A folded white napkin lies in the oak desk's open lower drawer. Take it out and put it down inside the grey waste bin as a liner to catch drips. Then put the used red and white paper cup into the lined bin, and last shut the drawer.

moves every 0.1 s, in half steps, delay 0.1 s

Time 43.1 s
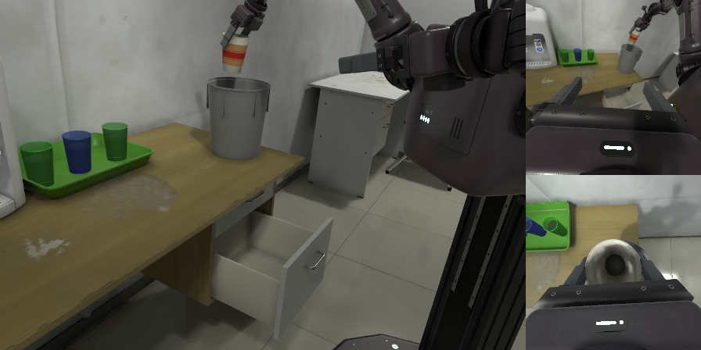C523 R476534583452584524545500589082e540467498 L540515393452525584585487552110e619553308

R505498506501504502500
R505500506
R504500505
hold
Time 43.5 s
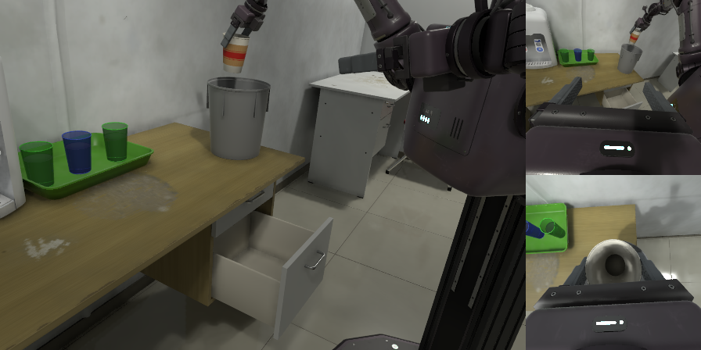C523 R476534585452584525547500588082e540467499 L540515393452525584585487552110e619553308

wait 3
R503496498
R502496496
hold
R503498498
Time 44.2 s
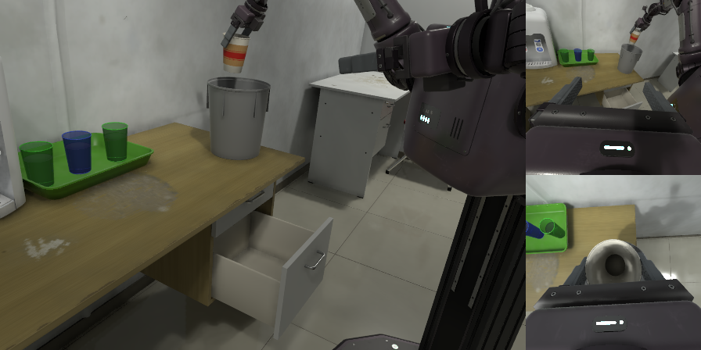C523 R476534585452584525547500588082e540467498 L540515393452525584585487552110e619553308

hold
hold
R504514499499500498500
R504532499498500497500
R504554499496502495500
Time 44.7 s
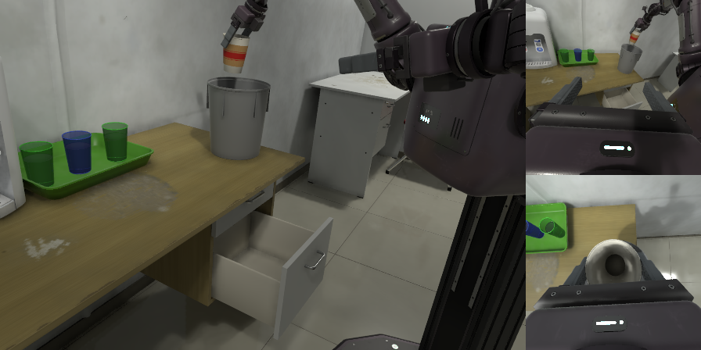C523 R476536584453585525547500588082e539468499 L540515392452525584585487552110e619553308

R504572499495502494500
R506580498495500494500
R506578498497500492500
R506574498497500492500
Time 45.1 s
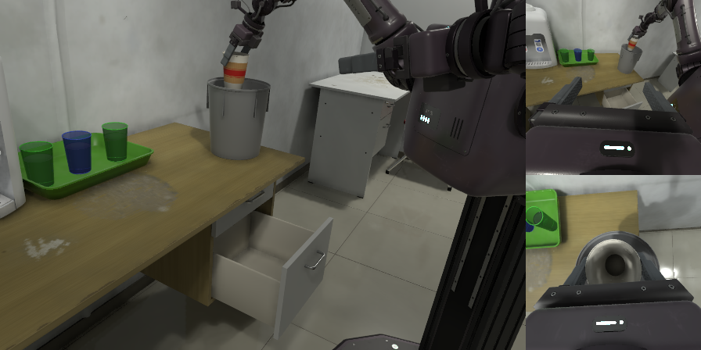C523 R477552584458588522547500588082e533474501 L539515393452525584585487552110e619553308

R506570498496500495500
R506566498496500495500
R506564498498500494500e485526516
R504560499499500496500
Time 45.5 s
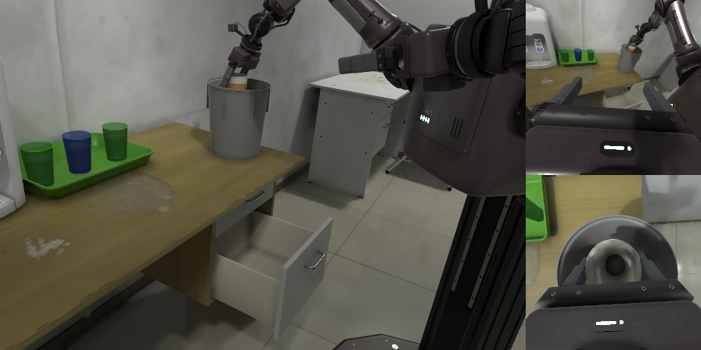C523 R478567584462590520547500588082e529479503 L540515393452525584585487552110e619553308

R503556498498500497500
R503552498498500497500
R504550499498500497500
R504548499
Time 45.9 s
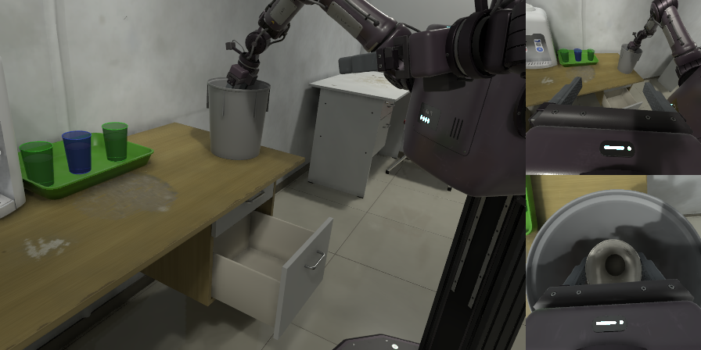C523 R478580584465592519547500588082e526485507 L540515393452525584585487552110e619553308

R503546498499500498500
R503542498
R503538498
R502536499500500500500
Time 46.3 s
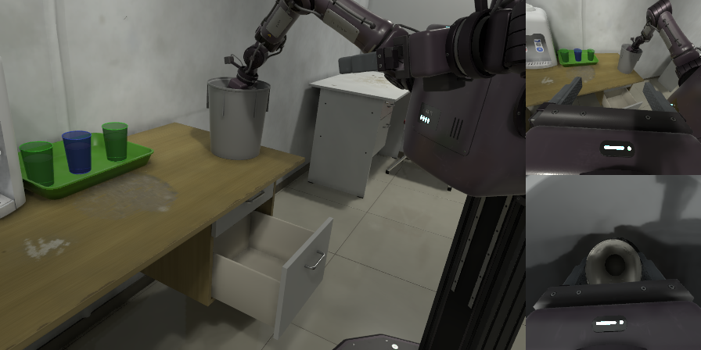C523 R478592584466592518547500588082e523492510 L540515393452525584585487552110e619553308

R502532499499500498521
R503522500
R502512499
R502502499
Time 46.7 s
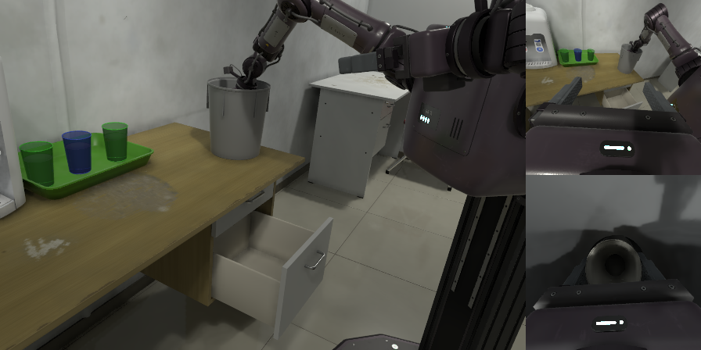C523 R478599584467593517547500588091e522495511 L540515393452525584585487552110e619553308

hold
hold
hold
R502498499
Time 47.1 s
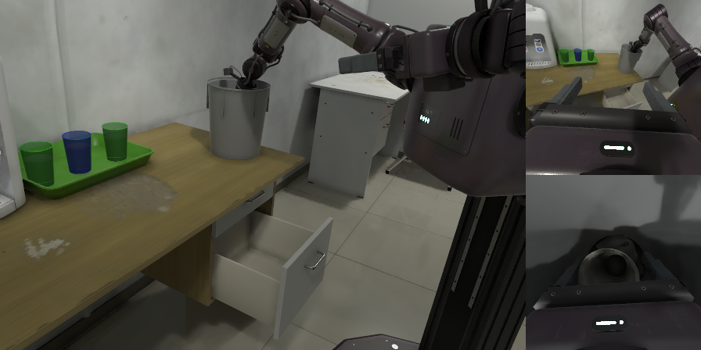C523 R478599584467593517547500588103e522495511 L540515393452525584585487552110e619553308

hold
hold
R502478499
R502456499501500502500
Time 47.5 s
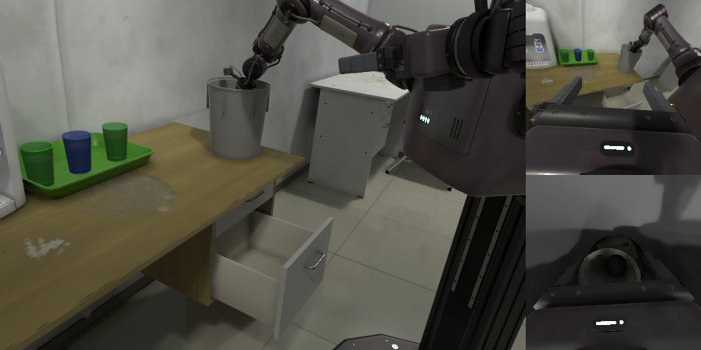C523 R478599584467593517547500588103e522495511 L539515393452525584585487552110e619553308

R503438498
R504426499502500503460
R502412499504500505460e520452480
R503404498503502508460
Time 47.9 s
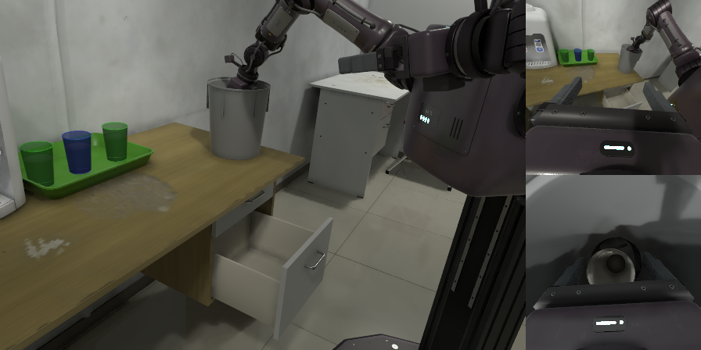C523 R478584584465592519547500588103e526486507 L540515393452525584585487552110e619553308

R516402491503502508500
R533404484504504505500
R555414477502508503460
R573430471501510502460
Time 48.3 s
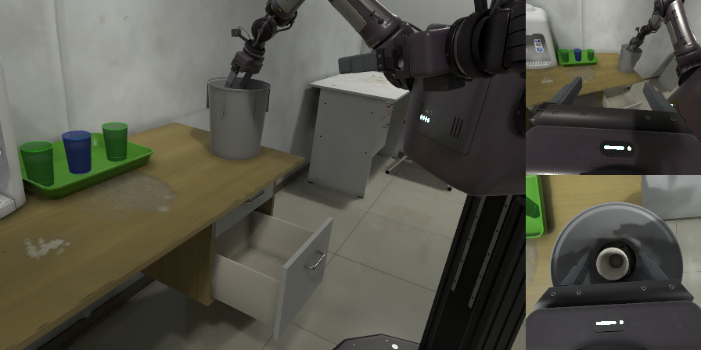C523 R481565582461590522549500587080e530477500 L540515393452525584585487552110e619553309

R588452471500512500460
R596474469500514500460e527472448
R599502469500514500463e521482457
R599524472500512500500
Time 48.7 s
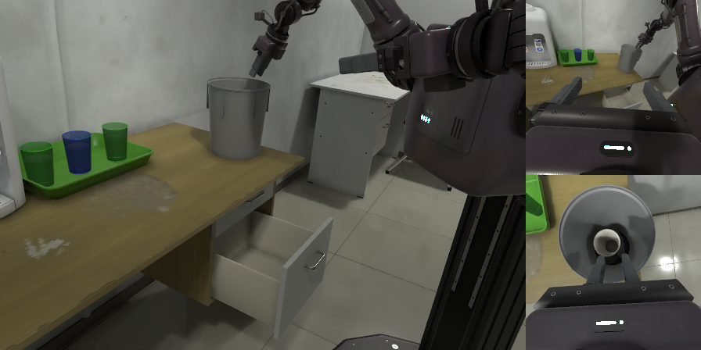C523 R502554575462589527558500582015e538468485 L540515392452525584585487552110e619553308

R594542476500510500500
R588558478499508498500
R580568481500508500500
R573574481500506500500
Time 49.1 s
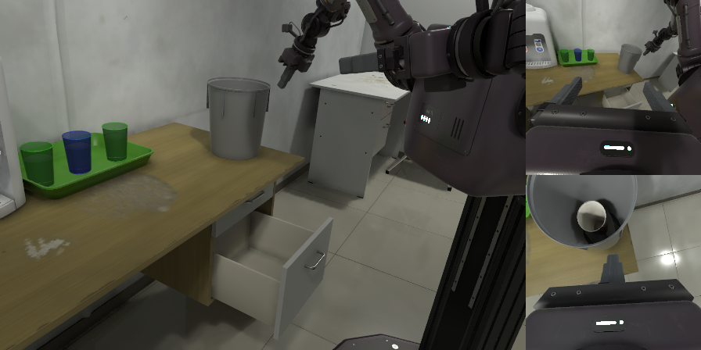C523 R522564569464589529564500577000e537469485 L540515392452525584585487552110e619553308

R570580481500504500500e485514543
R563584481500504500500e486518555
R557588480e482526567
R553590481e485530581
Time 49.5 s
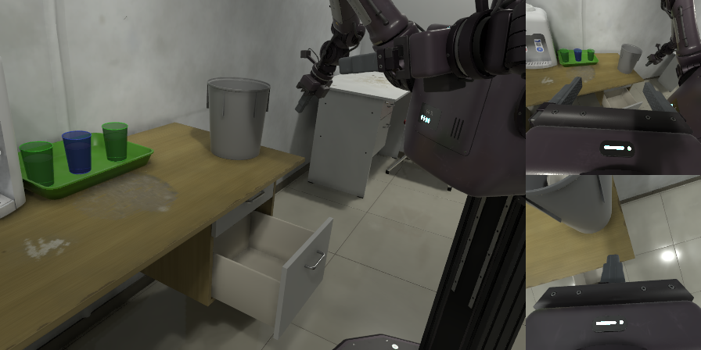C523 R535580565465589531566500575000e534472494 L540515392452525584585487552110e619553308

R550592481
R547592480
R543594478500498500500
R538594477
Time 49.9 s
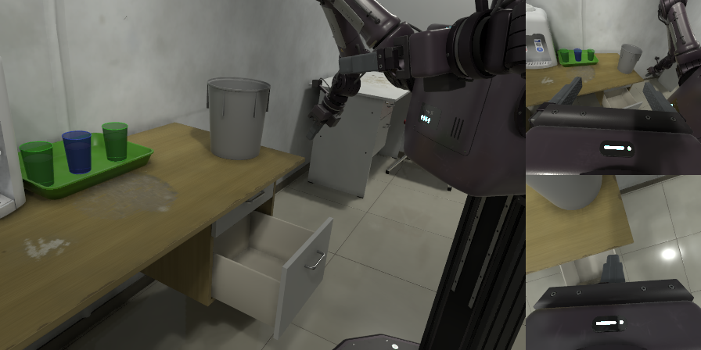C523 R546601561465589531567500575000e532481514 L540515392452525584585487552110e619553308

R537594476499496498500
R533594474499494498500
R528590474500494500500
R525578477500496500500
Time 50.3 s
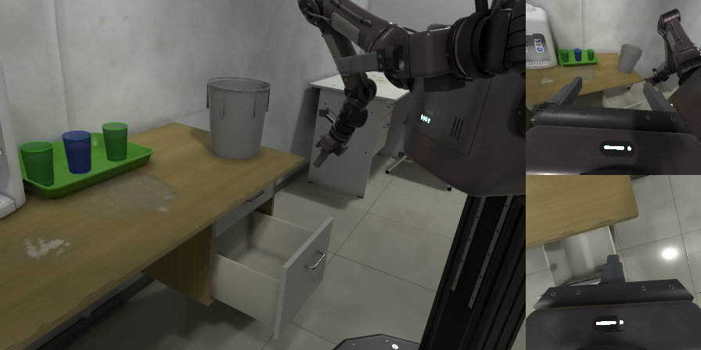C523 R554623555465589529564500577000e537497536 L540515393452525584585487552110e619553308

R517552483
R510528490499498498500
R505514494
R504508495500498500500
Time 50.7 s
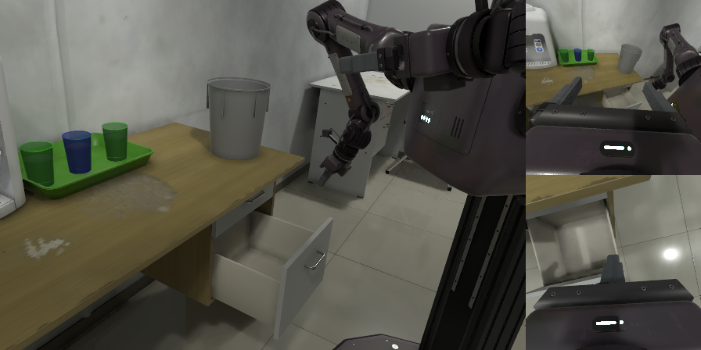C523 R558636552464589528562500578000e545509547 L540515393452525584585487552110e619553308

R505506496
R503506498
R503506498
R503506498
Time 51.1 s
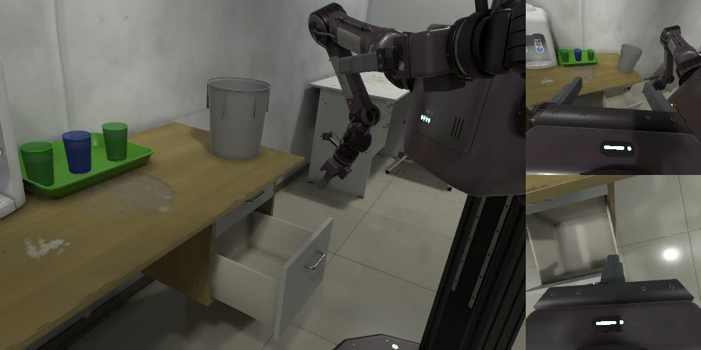C523 R558638551464589528561500579000e547510549 L540515393452525584585487552110e619553308

R503506498
R503506498
R503504498
hold
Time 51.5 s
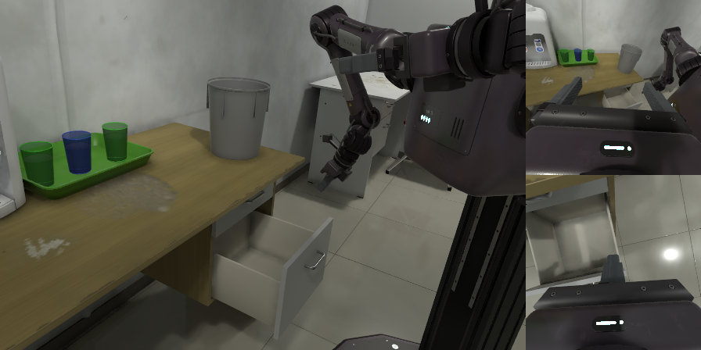C523 R558639551464589528562500579000e548512550 L540515393452525584585487552110e619553308

hold
R513506488
R524518475501502502500
R537536463502504503500
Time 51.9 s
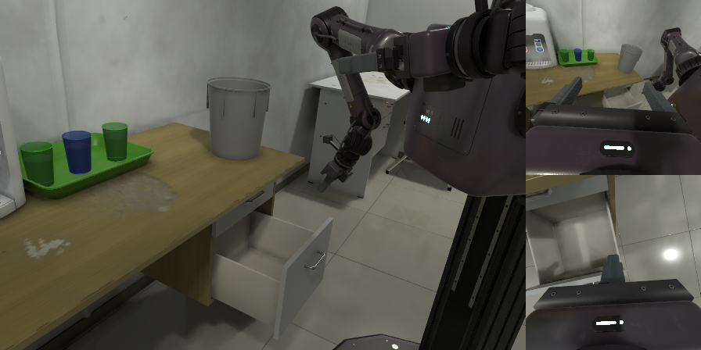C523 R559640549464589528561500579000e549513551 L539515392452525584585487552110e619553308

R544550455502504503500
R545560457502504503500
R540568460504504505500
R537572463e604594503
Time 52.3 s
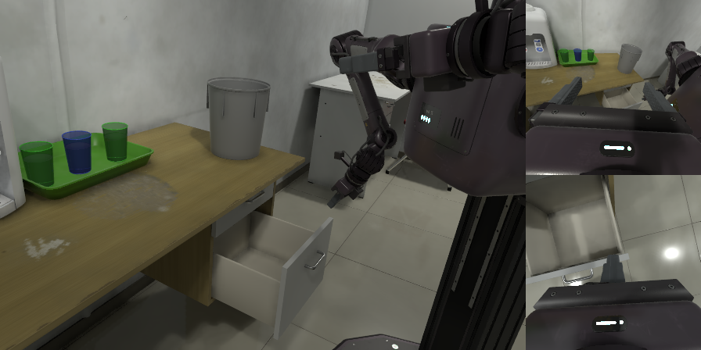C523 R568651541463588531564500577000e569529560 L540515393452525584585487552110e619553308

R532572466501502502500e579584489
R524572472501502502500
R520572480501502502500
R512570486500502503500
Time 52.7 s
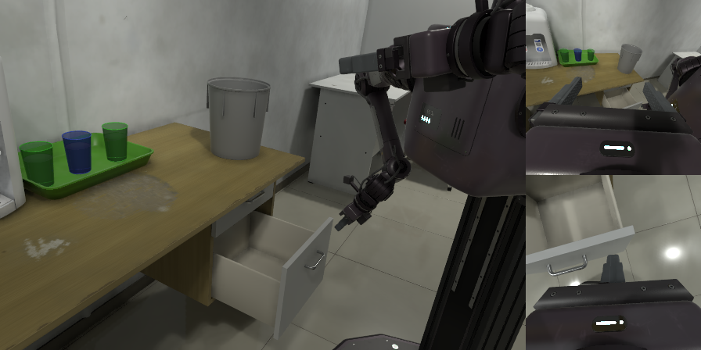C523 R575669533462586534566499575000e592552557 L540515392452525584585487552110e619553308

R504564495
R489544505500500500500
R475524513501498502500
R469510518502496503500
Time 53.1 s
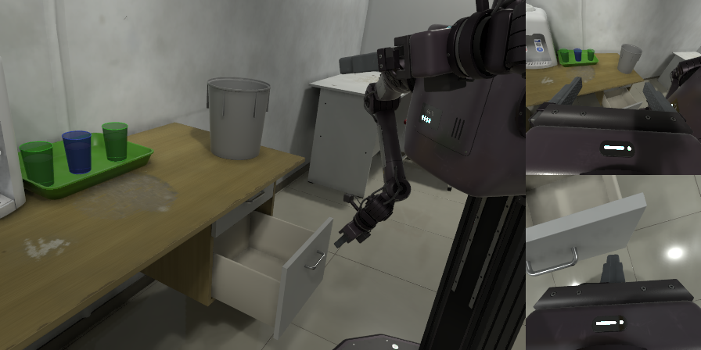C523 R575681533461586534566500575000e596559553 L540515392452525584585487552110e619553308

R468502521502494503500
R467498522504492505500
R462500523505492506500
R445500533506492508500
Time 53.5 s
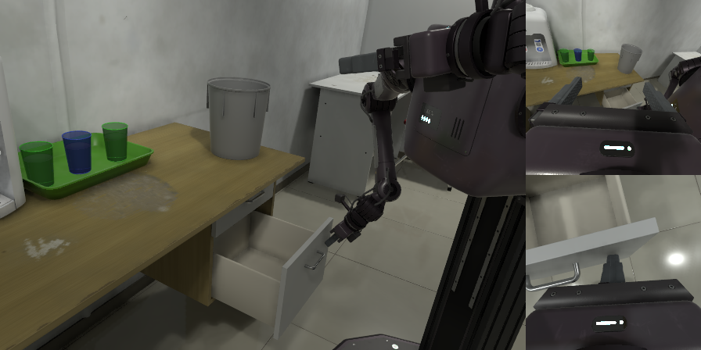C523 R569682536458584533562500579000e593559553 L540515392452525584585487552110e619553308

R420500546508490511500
R410500554509488513500
R409502552509488516500
R411502551509488516500
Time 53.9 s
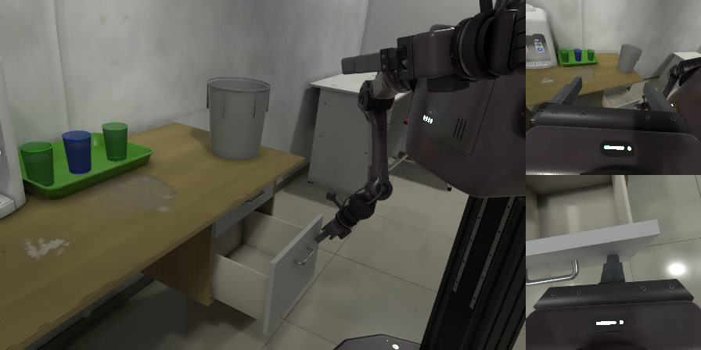C523 R557682543450580533555499584000e589558554 L540515392452525584585487552110e619553308

R414500548508488514500
R417500546505488514500e492508496
R417500546505488514500
R419500545508490514500
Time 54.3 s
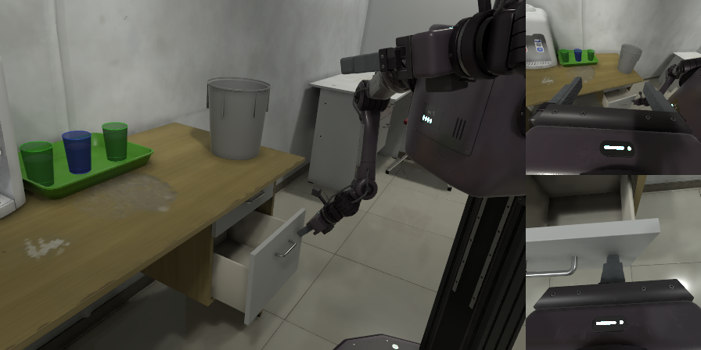C523 R543683552441575531547500588000e587559554 L540515392452525584585487552110e619553308

R419498545508490514500
R419498542505488514500
R419498542505488514500
R424498538505490514500
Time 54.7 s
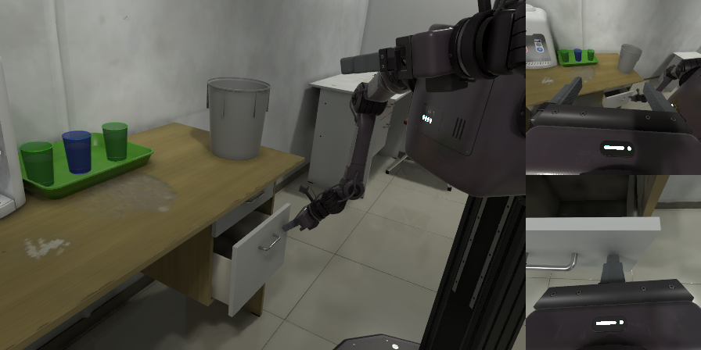C523 R531683558434570529540500592000e586561552 L540515392452525584585487552110e619553308

R433498534504490512500
R448498523502494509500
R462498516500496507500
hold
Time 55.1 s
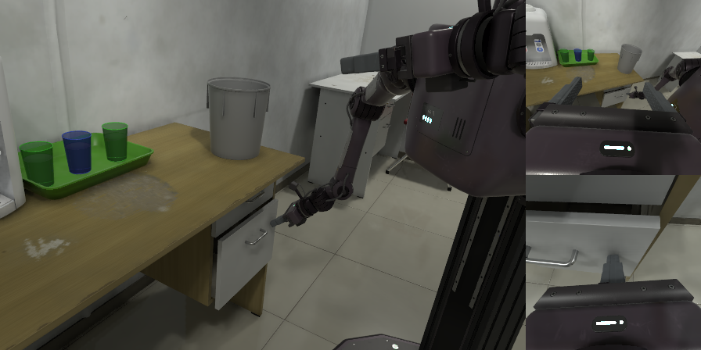C523 R521683564428565526534500594000e584565550 L540515392452525584585487552110e619553308

hold
hold
R476498508
R472498509
R468498511
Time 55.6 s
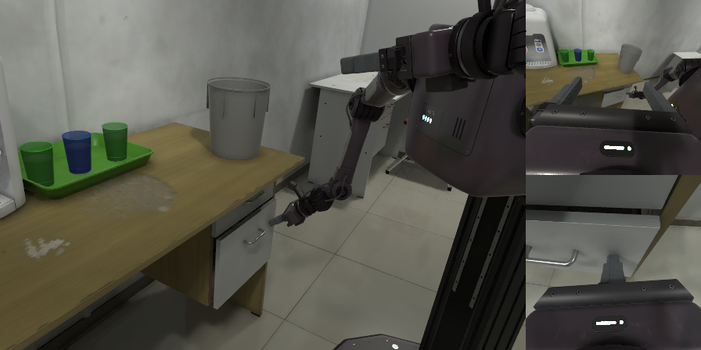C523 R521683565428564526533500594000e584565550 L540515392452525584585487552110e619553308

R468498511
R468498511
R468498511
R470498510
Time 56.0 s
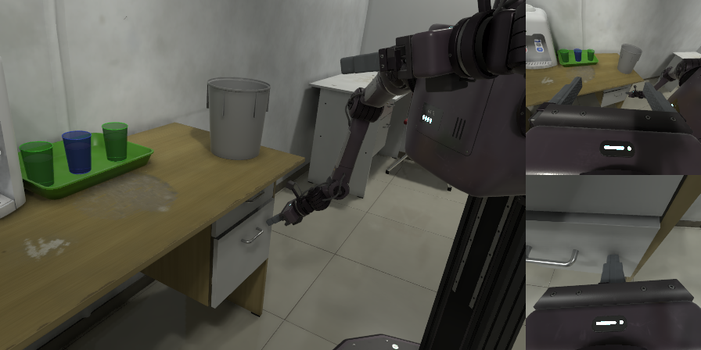C523 R518683566428564526533500594000e583565550 L540515392452525584585487552110e619553308

R472498509
R473498507
R472498509
hold
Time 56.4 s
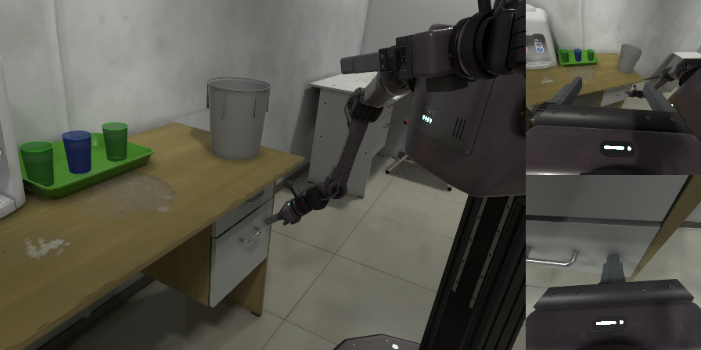C523 R517683567428564526533500594000e583565550 L540515392452525584585487552110e619553308

R473498507
R473498507
R472498509
R470498510
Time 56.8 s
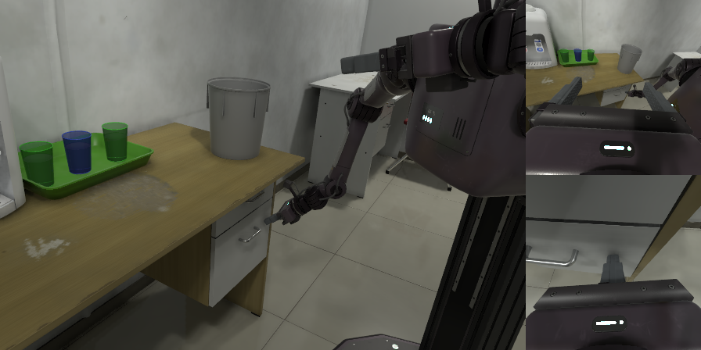C523 R517683567428564526533500594000e582565550 L540515392452525584585487552110e619553308

R468498511
R467498512
R465498513
R463498514
R498504501500500500500
hold
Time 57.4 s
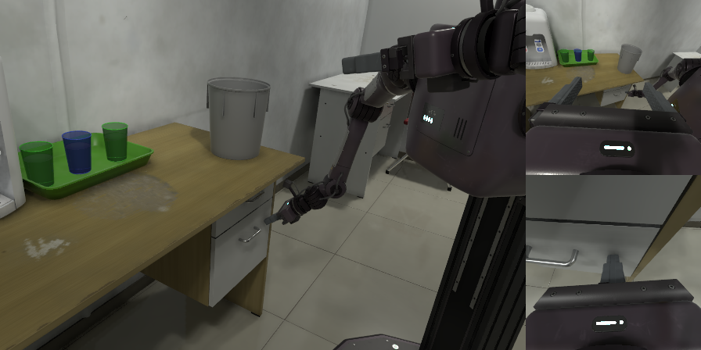C523 R517683567428565526534500594000e582565550 L540515392452525584585487552110e620553308

hold
R496500501
R497500502
hold
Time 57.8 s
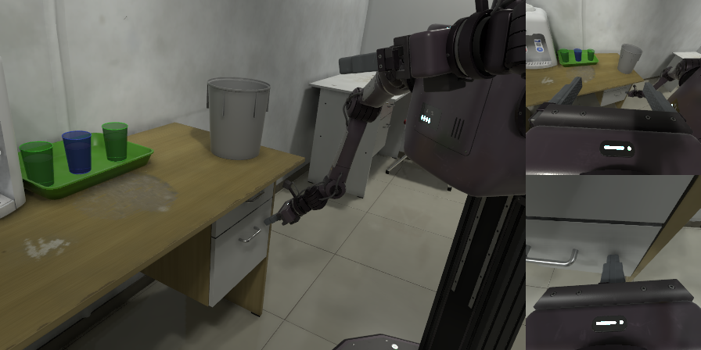C523 R517684567428565526534500594000e582565550 L540515392452525584585487552110e619553308

R506500498
R523498488
R542496476500500500540
R549490472500500500540
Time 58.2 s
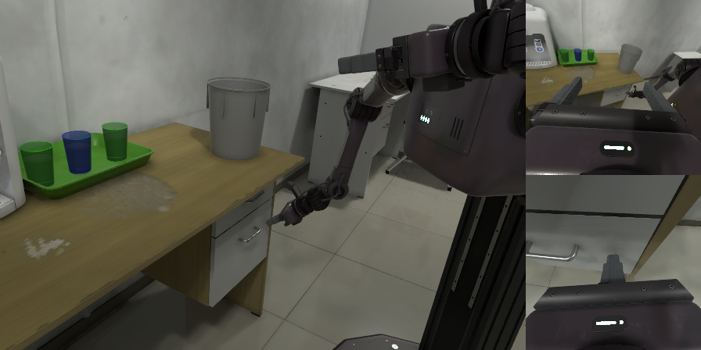C523 R521683565428565526534500594000e584564551 L539515393452525584585487552110e619553308

R556482469499500498540
R569470462498500497540
R575462457498500497540
R572458460499500496540
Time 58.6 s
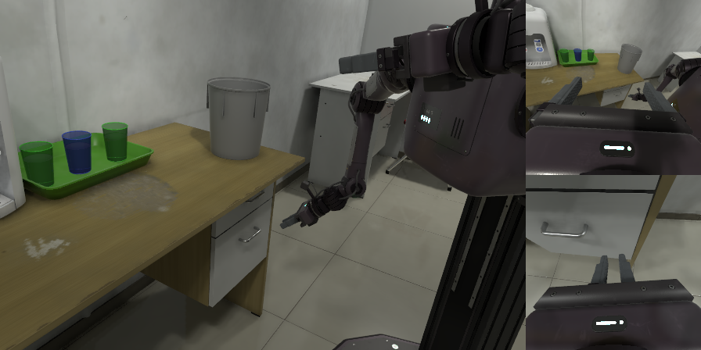C523 R536678556430567525534500594034e586558554 L540515393452525584585487552110e619553308

R558462467499500496540
R537474480499500498540
R520486490499500498540
R508494497500500500533
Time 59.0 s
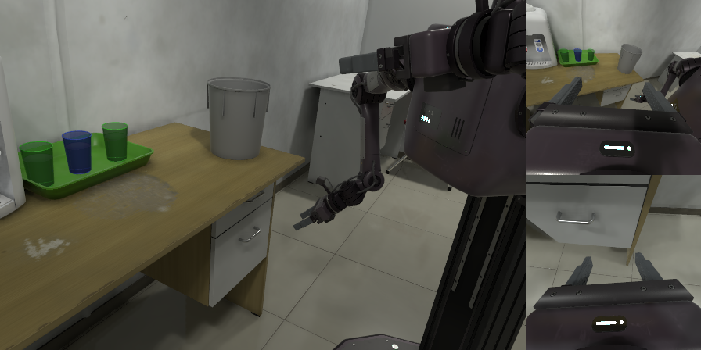C523 R545672551432569524534500594091e585553556 L540515392452525584585487552110e619553308

R502498499
hold
hold
hold
